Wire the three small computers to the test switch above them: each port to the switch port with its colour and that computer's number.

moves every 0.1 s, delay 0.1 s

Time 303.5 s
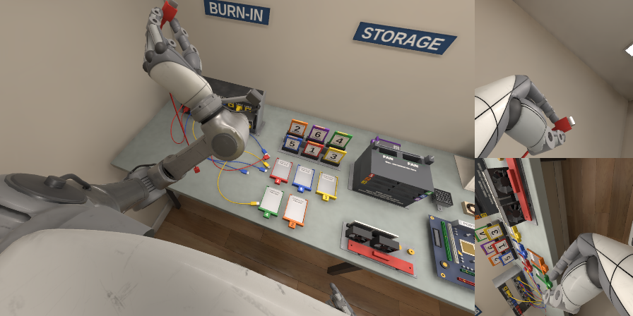C555 R566662252457468585522587544009t516533635i516568635m507547580r489544571e536606139 L466531348476461589563563545006t516466634i517435635m507451567r489453560e429624313 E522555

L499519499
L499528499
L498536500t504479493i504520493m500500501
L496543503499500500500t504481493i503518493
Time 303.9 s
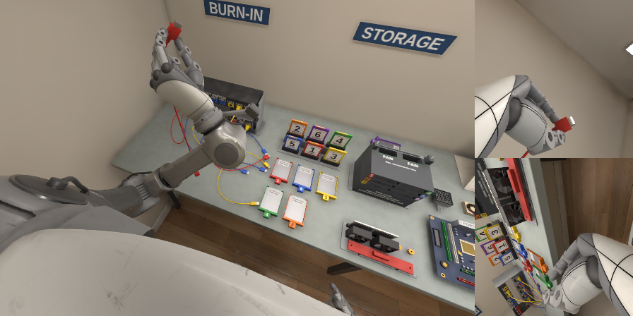C555 R566662252457468585522587544009t516533635i516568635m507547580r489544571e536606139 L466541348476461589563563545006t516466634i517435635m507451567r489453560e425626307 E522555

L493547506498501501500t504477491i504522491e474505475
L486546511494504502500t505474490i504525489e466500475
L480542517490506503500t505470488i505529487
L475536522487507504500t505467485i506532484
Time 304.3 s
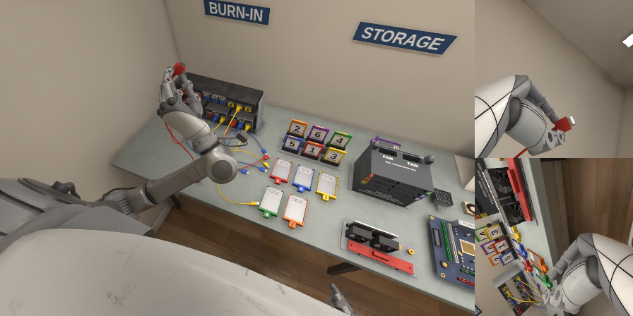C555 R566662252457468585522587544009t516533635i516568635m507547580r489544571e536606139 L462562352481466592563567538005t516465634i517435635m507452568r489453560e412628296 E522555

L472531526484508505500t506463483i507535482
L473527526483507505500t506464483
L475524525482505505500t506464483
L477523524482503504500t506464483i507535481e472484490
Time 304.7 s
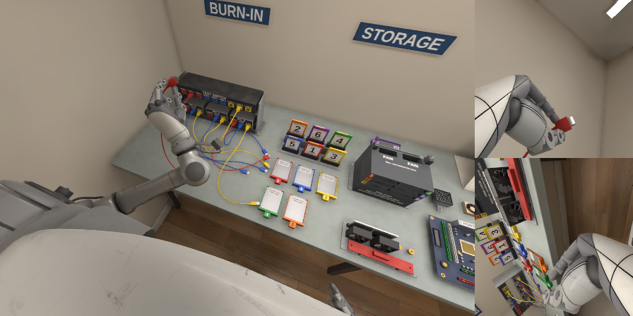C555 R566662252457468585522587544009t516533635i516568635m507547580r489544571e537606139 L451577364493486599560578515005t516465634i517435635m507452568r489453560e394623287 E522555

L479522523482502503500t506464483
L481520524481502503500t506464483
L481520524481502502500t506464483
L481519523481501501500t506464483e486487499
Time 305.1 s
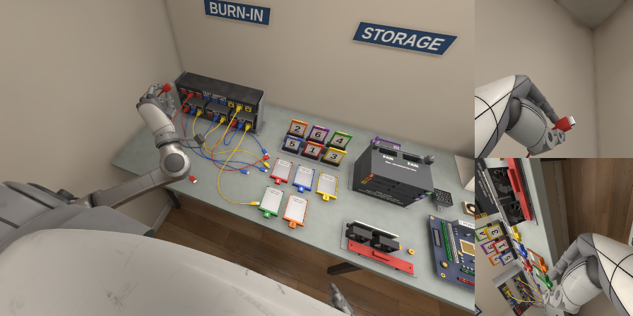C555 R566662252457468585522587544009t516533635i516568635m507547580r489544571e536606139 L441588375497514599557582490005t516465634i517435635m507452568r489453560e383616283 E522555

L482519523481500501500t506464483e488488502
L483519523481500500500t506464483e491489505
L484519524481499500500t506464483
L486518525481499499500t506464483
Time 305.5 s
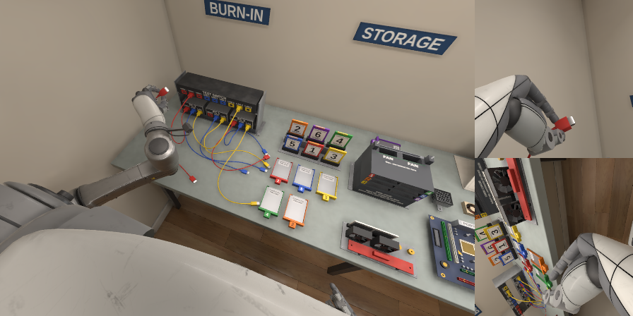C555 R566662252457468585522587544009t516533635i516568635m507547580r489544571e537606139 L433599386498541591556576467005t516465634i517435635m507452568r489453560e377610283 E522555

L488518526481498498500t506464483
L490519526482497498500t506464483e504495519
L492520527482496497500t506464483e507496523
L493521529483494496500t505464483
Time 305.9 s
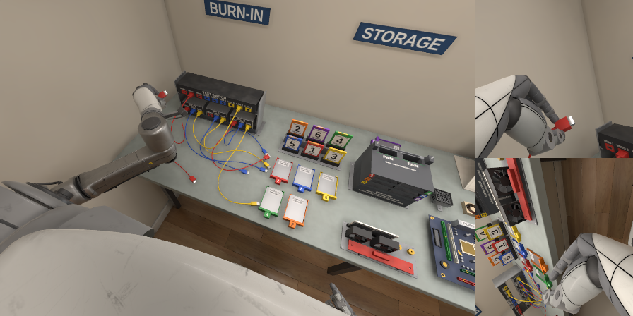C555 R566662252457469585522587544009t516533635i516568635m507547580r489544571e536607139 L427609397496564577560563450005t516465634i517435635m507452568r489453560e377608289 E522555

L495521530484493496500t505464483
L498521530484492495500t505464483
L499521530485490495500t505464483e528504533
L501521531485490494500t505464483e530502535
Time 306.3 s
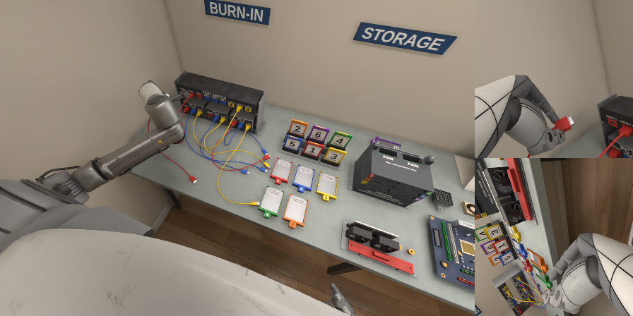C555 R566662252457469585522587544009t516533635i516568635m507547580r489544571e536606139 L424620409494581558570545445005t516465634i517435635m507452568r489453560e385609300 E522555

L503521531486490493500t505464483e532501534
L503520530487490493500t505464483
L503520530487490492500t505464483
L503520529488490491500t505464483
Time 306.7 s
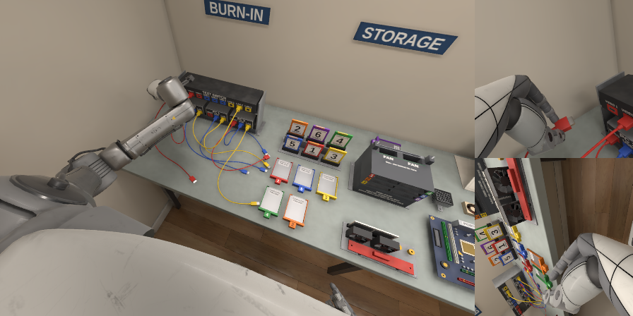C555 R566662252457469585522587543009t516533635i516568635m507547580r489544571e536606139 L423631422495592539582526449005t516465634i517435635m507452568r489453560e398609314 E522555

L504519528489490492500t505464483
L503516525491492493500t505464483
L503514521493493493500t505464483
L503511516495495494500t505464483
